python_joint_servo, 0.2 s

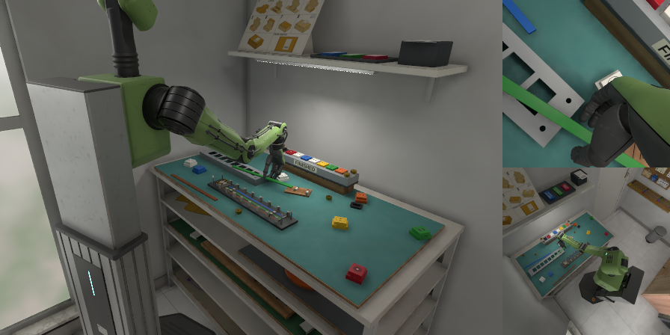R joints 50 0 47 -95 9, 612 -148 876, -57 9 -82, 81 -12 -57, 36, tips 15 21 125, 24 72 126, 7 73 125, -10 40 66. Torso joints 742. Base. Camera -547 -747 1483, 79 47 -40, 51 -86 1
arm.servo_j([0.880, -0.003, 0.812, -1.658, 0.153])
arm.gripper.move(0.036)
arm.move_thumb(0.015, 0.021, 0.125)
arm.move_index(0.024, 0.072, 0.126)
arm.move_middle(0.007, 0.073, 0.125)
arm.move_ring(-0.010, 0.040, 0.066)
torso.move(0.742)
base.move(0.000, 0.000, 0.000)

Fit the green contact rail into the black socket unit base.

arm.servo_j([0.869, -0.003, 0.827, -1.661, 0.154])
arm.move_middle(0.006, 0.073, 0.125)
